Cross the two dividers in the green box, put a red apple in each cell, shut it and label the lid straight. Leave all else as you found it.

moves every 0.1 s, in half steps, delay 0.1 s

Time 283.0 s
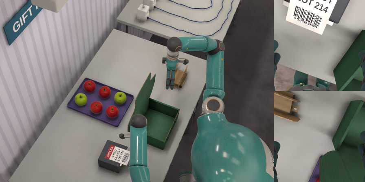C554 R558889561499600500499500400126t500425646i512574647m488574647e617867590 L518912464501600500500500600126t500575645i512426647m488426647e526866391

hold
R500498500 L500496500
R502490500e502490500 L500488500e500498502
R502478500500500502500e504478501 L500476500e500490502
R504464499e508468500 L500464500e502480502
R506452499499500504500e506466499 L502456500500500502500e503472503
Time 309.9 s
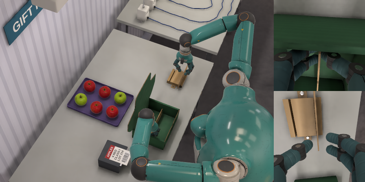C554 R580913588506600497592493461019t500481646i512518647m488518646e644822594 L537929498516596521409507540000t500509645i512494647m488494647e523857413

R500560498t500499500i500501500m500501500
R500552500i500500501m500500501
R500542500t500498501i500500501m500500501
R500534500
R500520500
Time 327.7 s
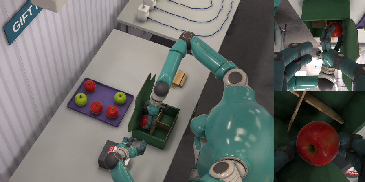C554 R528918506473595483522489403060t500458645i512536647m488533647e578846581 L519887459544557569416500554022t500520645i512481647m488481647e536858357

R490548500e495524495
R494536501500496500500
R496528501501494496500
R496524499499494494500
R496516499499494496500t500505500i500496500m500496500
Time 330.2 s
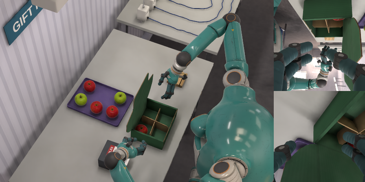C554 R552904550463592488525498403076t500452645i512546647m488545647e629827597 L519887459544557569416500554022t500520645i512481647m488481647e536858357

R515492612508502512500
R472494609508502512500
R428498589508502512500
R400500566506502510500
R386500553506502510500
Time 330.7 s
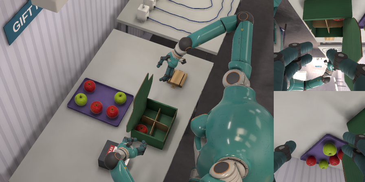C554 R546902577454588494523505403076t500452645i512546647m488545647e643822594 L519887459544557569416500554022t500520645i512481647m488481647e536858357

R382500546506502511500e413534516
R380504534508502512500
R377508521508502512500
R377518502506502510500
R377522484506502510500
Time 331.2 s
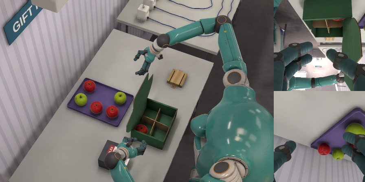C554 R513904586446584499521512403076t500452645i512546647m488545647e619832597 L519887459544557569416500554022t500520645i512481647m488481647e536858358

R378524468508502512500e394540477
R382528460508502512500e397538467
R383528456506502511500e399542458
R385526457506502511500e403542448
R392528458506502510500e408542443
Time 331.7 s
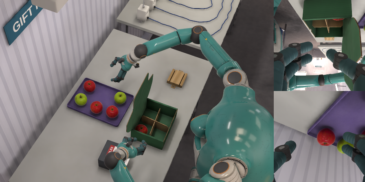C554 R481911578438579503518518403076t500452645i512546647m488545647e591843590 L519887459544557569416500554022t500520645i512481647m488481647e536858357

R404526463504502509500e418538442
R426516472504502509500
R451508481
R476506489
hold
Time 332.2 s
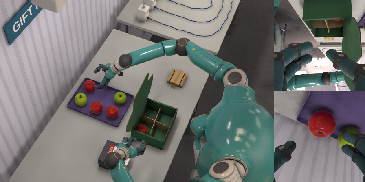C554 R462916570434575507516522404076t500452645i512546647m488545647e573852576 L519887459544557569416500554022t500520645i512481647m488481647e536858357

hold
hold
R494514501502500500500
R488528499
R482546498504502499500
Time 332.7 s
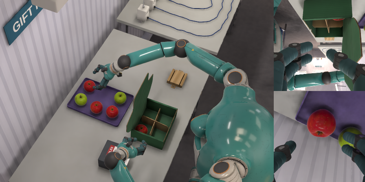C554 R460918570434575507516523404076t500452645i512546647m488545647e571853575 L519887459544557569416500554022t500520645i512481647m488481647e536858357

R475552501504502499500
R471550504
R468540505
R471532504
R477526503
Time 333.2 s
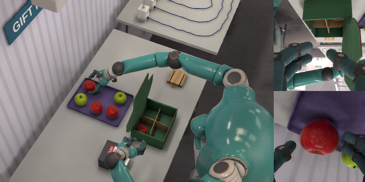C554 R453931571434575509515525404076t500452645i512546647m488545647e564863564 L519887459544557569416500554022t500520645i512481647m488481647e536858357

R487514501
hold
R500500502
Rt500505500i500496500m500496500
Ri500495500m500495500
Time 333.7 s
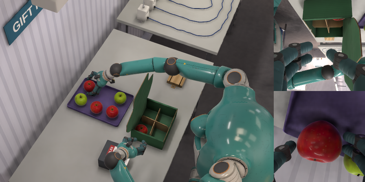C554 R451933571434575509515525404076t500453645i512546647m488545647e560867557 L519887459544557569416500554022t500520645i512481647m488481647e536858357

Rt500505500i500495500
Rt500505500i500495500m500495500
Rt500505500i500495500m500495500
Rt500499500i500495500m500495500
Rt500499500i500500499m500495500
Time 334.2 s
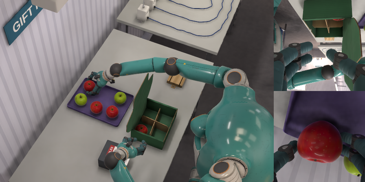C554 R451933571434575509515525404063t500459646i512540647m488539647e560867557 L519887459544557569416500554022t500520645i512481647m488481647e536858357

Rt500501500i500499500m500499500
Rt500507500i500498500m500499500
Rt500511499i500494500m500496499
Rt500511498i500493499m500494499
Rt500509499i500492499
Rt500509499i500491499m500492499
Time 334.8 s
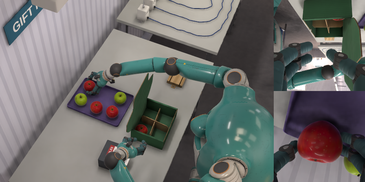C554 R451933571434575509515525404061t500460645i512540647m488538647e560867557 L519887459544557569416500554022t500520645i512481647m488481647e536858357

hold
hold
R500484500
R500462500
R502432500
R512412503500500498500
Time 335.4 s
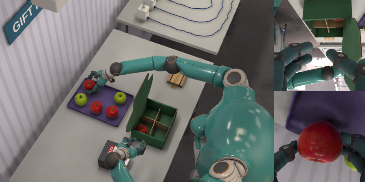C554 R451930571434575509515525404061t500460645i512539647m488537647e561864559 L519887459544557569416500554022t500520645i512481647m488481647e536858357

R535402510501500494500
R560408515500500492500
R589434525500500490500
R608462531499500487500
R616482533499500485500
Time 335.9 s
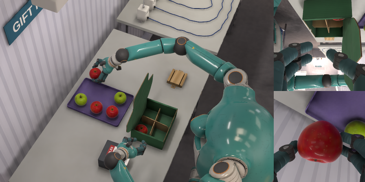C554 R463907574438578510516525405061t500460645i512539647m488537647e573847577 L519887459544557569416500554022t500520645i512481647m488481647e536858357

R618488534499500484500e586458555
R620490534499500484500e586458547
R618488532499500484500
R620492524499500484500
R621490516499500485500
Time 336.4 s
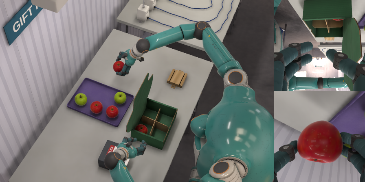C554 R495903584449585511518523405061t500460645i512539647m488537647e596836592 L519888459545557569416500554022t500520645i512481647m488481647e536859357

R623494500499500484500
R622496485499500484500
R617498470499500484500
R615500459499500484500
R613500453501500484500
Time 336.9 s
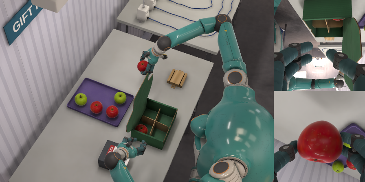C554 R527901583461591512521521405061t500460645i512539647m488537647e620829597 L519887459544557569416500554022t500520645i512481647m488481647e536858357

R608500446499500484500
R588504425500500482500
R561506405500500480500
R515510393500500482500e414510500
R477512387500500482500
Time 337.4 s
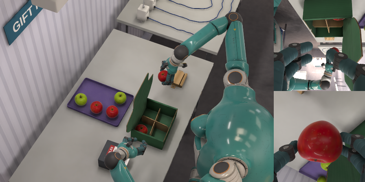C554 R553901565475596513524519405061t500460645i512539647m488537647e629825597 L519887459544557569416500554022t500520645i512481647m488481647e536858357

R453510386499500484500
R446514390499500484500
R441516405501500486500e363524450
R441520424501500488500e387520445
R450518448500498492500e423516457
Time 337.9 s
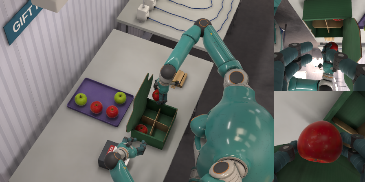C554 R543905536489598514526516405061t500460645i512539647m488537647e591832589 L519887459544557569416500554022t500520645i512481647m488481647e536858358

R466516470499500496500
R480508488
R494500499500500500500
R500500500
R500500500
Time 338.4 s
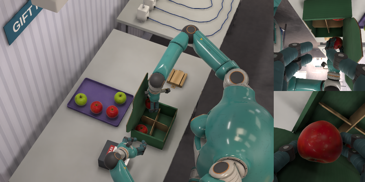C554 R535908528494599514527515405061t500460645i512539647m488537647e579835581 L519887459544557569416500554022t500520645i512481647m488481647e536858357

R500502500
R500514502501500504500
R501530504503502507500
R503548507504504511500
R500560508503506513500
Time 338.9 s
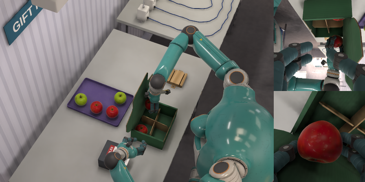C554 R535912529491598515526517405061t500460645i512539647m488537647e579837582 L519887459544557569416500554022t500520645i512481647m488481647e536858357

R500562508502504509500
R499556506502500502500
R497544505500494500500
R495532503498490500500e500512500
R497526503498488502500e504506501
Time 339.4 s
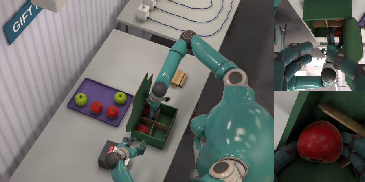C554 R534927531486598517524520405061t500460645i512539647m488537647e579845582 L519887459544557569416500554022t500520645i512481647m488481647e536858357

R497522503498488502500t500507499i500493499m500495499
R500512502498492502500t500502500i500498500m500498500
Rt500499500i500501500m500501500
Rt500498500i500502500m500502500
R500500502
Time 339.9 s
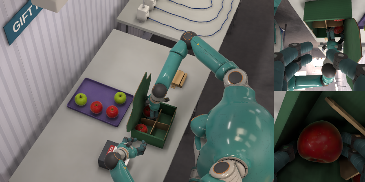C554 R534931531483598514531519407062t500459645i512540647m488538647e580847583 L519888459544557569416500554022t500520645i512481647m488481647e536858358

hold
hold
hold
hold
R502482498
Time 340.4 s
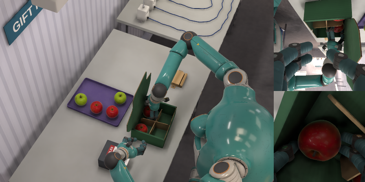C554 R534931531483598514531519407065t500458645i512541647m488539647e580847583 L519887459544557569416500554022t500520645i512481647m488481647e536858358

R502460498
R503432497m500501500
R506410501t500496500i500503500m500505500
R517406524498494500500t500495500i500505500m500507500
R533420554496488499500e579442540
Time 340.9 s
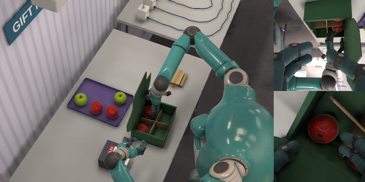C554 R535915532483598513532518407068t500457645i512542647m488541647e582840584 L519887459544557569416500554022t500520645i512481647m488481647e536858358

R548448582494484499500e614452549
R556474602494482499500i500501500e633470545
R558484611494480501500e646472534
R556490612494478501500e637474517
R529488615492474500500
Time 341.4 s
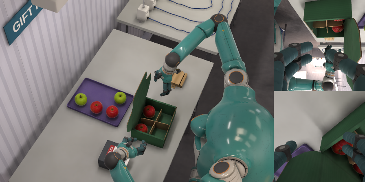C554 R548904557482598505547514413075t500453645i512546647m488546647e613828596 L519887459544557569416500554022t500520645i512481647m488481647e536858357

R492492613492472500500
R443492594494472501500
R405496572494474501500
R384500553494476501500
R379502539496476501500e392530489
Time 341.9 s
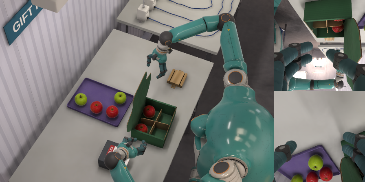C554 R536903581482598493566507426075t500453645i512546647m488546647e622828597 L519887459544557569416500554022t500520645i512481647m488481647e536858357

R380504515496476501500e386528478
R383508485496474501500
R399514446495474503500
R418522415493476503500
R432522397494478501500
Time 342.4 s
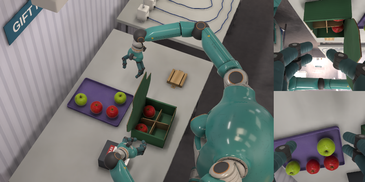C554 R507905576484597483582503443075t500453645i512546647m488546647e593836590 L519888459544557569416500554022t500520645i512481647m488481647e536858358

R440522391496478501500
R444522392495480503500
R444520392493480503500
R446520398494480501500
R454518410496482501500
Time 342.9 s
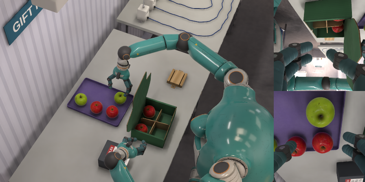C554 R491911547488596474592501460075t500453645i512546647m488546647e573844577 L519887459544557569416500554022t500520645i512481647m488481647e536858358

R466514431498488502500
R477508456498492502500
R490504479
hold
R500500500500500500500
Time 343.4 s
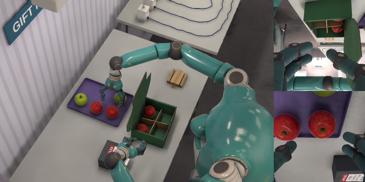C554 R485914533490595471595500468075t500453645i512546647m488546647e563848566 L519887459544557569416500554022t500520645i512481647m488481647e536858358

hold
hold
R502516498502492502500
R503532497501482504500
R503546495503476507500
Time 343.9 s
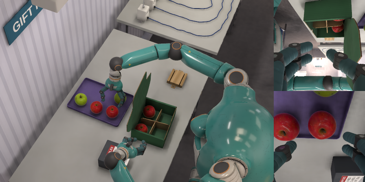C554 R485916533490595471596502472075t500453645i512546647m488546647e563848566 L519887459544557569416500554022t500520645i512481647m488481647e536858357

R502552492502476509500
R503556488503482507500
R499552487501490504500
R496542489
R496534489
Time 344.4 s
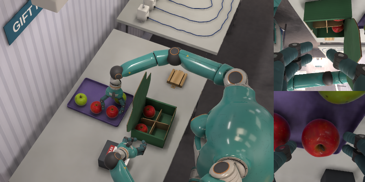C554 R485930530490595470599507488075t500453645i512546647m488546647e562856564 L519887459544557569416500554022t500520645i512481647m488481647e536858358

R497520493
hold
hold
Rt500504500i500496500m500496500
Rt500505500i500495500m500495500
Rt500505500i500495500m500495500
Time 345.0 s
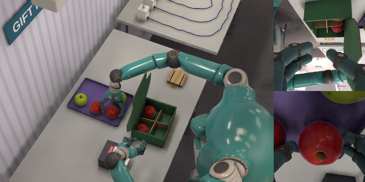C554 R485933529490595471599507488075t500454645i512545647m488546647e562859562 L519887459544557569416500554022t500520645i512481647m488481647e536858357

Rt500505500i500495500m500495500
Rt500505500i500495500m500495500
Rt500505500i500499500m500495500
Rt500505500i500501500m500495500
Rt500501500i500499500m500499500
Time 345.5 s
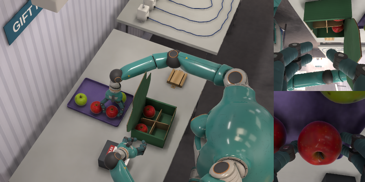C554 R485933529490595471599507488061t500461646i512541647m488538647e562859562 L519887459544557569416500554022t500520645i512481647m488481647e536858357

Rt500503500i500495500m500497500
Rt500507499i500493499m500494499
Rt500509498i500492499m500492499
Ri500494499
Rt500510498i500493499m500492499
Rt500509499
hold
R500496500
R500480500
R500460500
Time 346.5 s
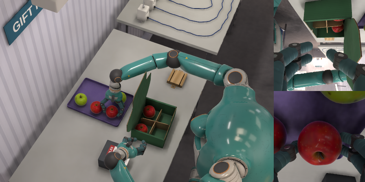C554 R485933529490595471599507488059t500462645i512539646m488537646e562859562 L519887459544557569416500554022t500520645i512481647m488481647e536858357

R502430502e503454515
R506408511
R517400536500496498500
R534412562500492498500
R544438589500490500500
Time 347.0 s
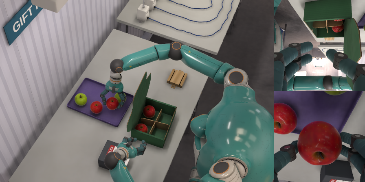C554 R486914532490595471599507489059t500462645i512539646m488537646e564847567 L519887459544557569416500554022t500520645i512481647m488481647e536858357

R553466606500488500500
R558484613500486498500
R556488612500486498500
R555490614500486500500
R558490611500486500500
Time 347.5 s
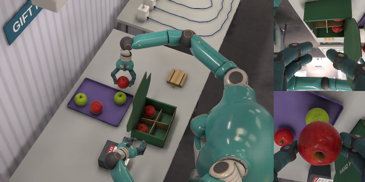C554 R500904560494595470600507500059t500462645i512539646m488537646e578842581 L519887459544557569416500554022t500520645i512481647m488481647e536858357

R572490601502486500500
R587490582502484498500
R605492543502484498500
R618496505500484500500
R624498478500486500500e616460531
